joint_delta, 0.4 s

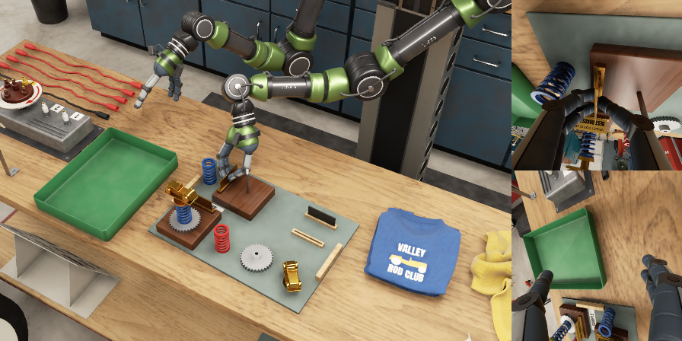R joints 34 10 119 21 -69 151, 568 -489 176, 35 -21 -91, -93 5 -37, 126, tips 0 -74 146, 12 72 147, -12 72 147. L joints -49 43 53 -42 -104 -40, 616 -207 73, 45 -11 -89, 5 99 -10, 0, tips 0 8 145, 12 -8 147, -12 -7 147. Torso joints 643. Base. Camera 1514 502 1232, -58 -40 -71, -56 83 -1

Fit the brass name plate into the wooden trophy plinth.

R500500500500500500477t500511500i500490500m500490500 L501500501500500499507t500505500i500495499m500495499 B500500500
